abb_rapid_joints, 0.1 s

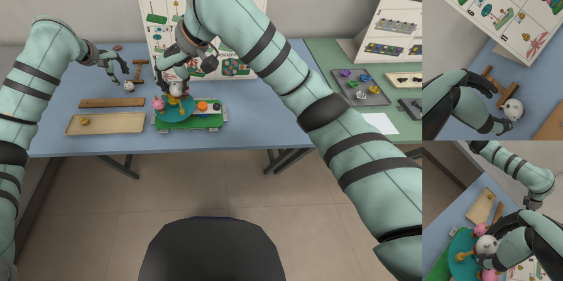R joints 87 19 -35 90 106 -105 24, 508 99 162, 2 1 -100, 11 99 1, 28, tips 13 18 104, 21 58 105, 5 59 105. L joints 58 57 -18 85 81 -90 42, 665 335 70, 0 0 -100, -99 13 0, 46, tips 13 -10 105, 20 -68 106, 6 -69 105. Torso joints 134. Base. Head 1 46. Camera 214 3 440, 47 1 -88, 2 -100 0
T_ROB_R: MoveAbsJ [87.1,19.2,-35.4,89.6,105.9,-105.4,24.0], vmax, fine, tool0;
T_ROB_R: g_MoveTo 27.9;
T_ROB_R: Set_thumb [13.0,18.1,104.4];
T_ROB_R: Set_index [20.5,58.5,105.1];
T_ROB_R: Set_middle [5.2,58.7,105.5];
T_ROB_L: MoveAbsJ [58.2,56.6,-18.0,85.2,80.7,-89.7,42.0], vmax, fine, tool0;
T_ROB_L: g_MoveTo 46.4;
T_ROB_L: Set_thumb [12.6,-9.8,104.6];
T_ROB_L: Set_index [20.3,-68.3,105.7];
T_ROB_L: Set_middle [5.8,-69.2,105.0];
Set_torso [134.3];
Set_base [0.0,0.0,0.0];
Set_head [1.0,46.0];

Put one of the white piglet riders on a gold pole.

T_ROB_R: MoveAbsJ [86.5,19.1,-35.6,89.9,105.4,-105.0,23.7], vmax, fine, tool0;
T_ROB_R: g_MoveTo 12.9;
T_ROB_R: Set_thumb [13.0,26.8,103.4];
T_ROB_R: Set_index [20.0,54.3,104.2];
T_ROB_R: Set_middle [5.2,54.5,104.3];
T_ROB_L: g_MoveTo 46.0;
T_ROB_L: Set_thumb [12.6,-9.9,104.6];
T_ROB_L: Set_index [20.3,-67.8,105.9];
T_ROB_L: Set_middle [5.7,-69.4,105.0];
Set_base [-0.1,-0.1,0.0];
